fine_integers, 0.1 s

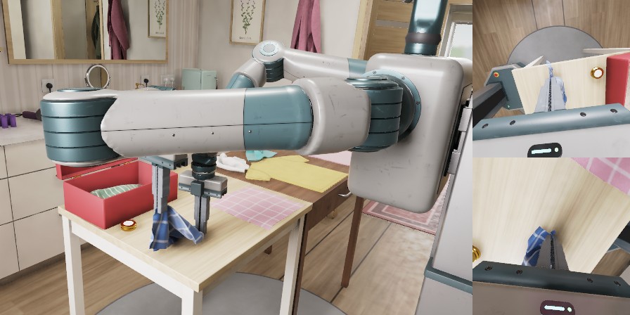R 506 130 14, 0 0 -100, -96 -27 0, 4. L 509 284 137, 1 1 -100, 100 -1 1, 2. Base. Camera -111 859 534, 55 -78 -30, -80 -59 7
50642,13002,1409,-24989,19032,69,389,50929,28356,13660,22317,22102,127,229,0,0,0

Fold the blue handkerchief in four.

50613,12602,2340,-25076,18926,52,636,50864,28365,13874,22319,22099,126,448,-13,8,1
